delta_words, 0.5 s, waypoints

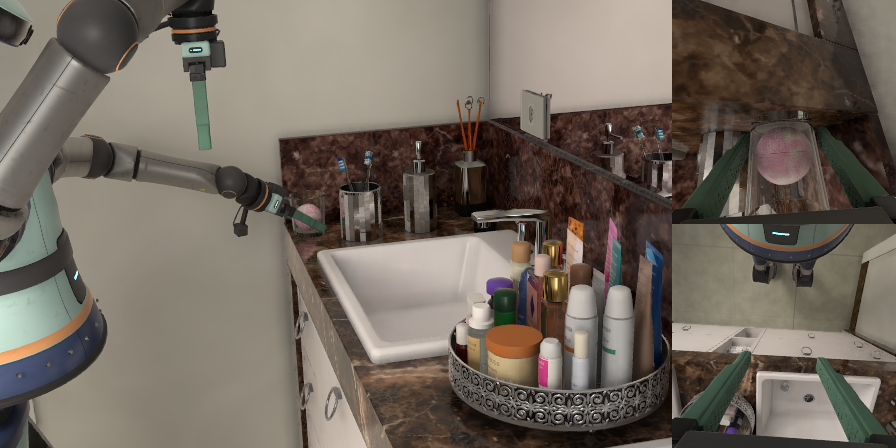R -206 246 1294, 0 100 0, -16 0 99, 80. L -91 575 1920, 67 57 48, -59 0 81, 80. Camera 600, -2 29 96, 100 5 0

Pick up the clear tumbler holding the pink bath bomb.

R right 0 L right 1 tipaway 0 close 39
